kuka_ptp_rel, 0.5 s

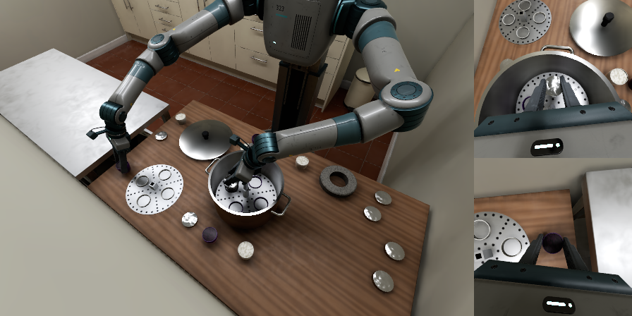R joints 75 28 -85 41 -108 60 -147, 869 -388 835, 33 -9 -94, -27 -96 -1, 52. L joints 87 32 -107 88 102 -44 -27, 691 68 894, 12 -48 -87, -97 -25 1, 36. Torso joints 743. Base. Camera 1018 352 1586, -48 -36 -80, -56 83 -4

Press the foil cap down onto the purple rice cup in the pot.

R: PTP_REL {A1 0.02, A2 -0.03, A3 0.01, A4 -0.06, A5 0.02, A6 0.02, A7 -0.04}
R: GRIP(49.4)
L: PTP_REL {A1 -1.48, A2 -0.40, A3 -0.15, A4 -0.95, A5 -0.60, A6 0.91, A7 -0.58}
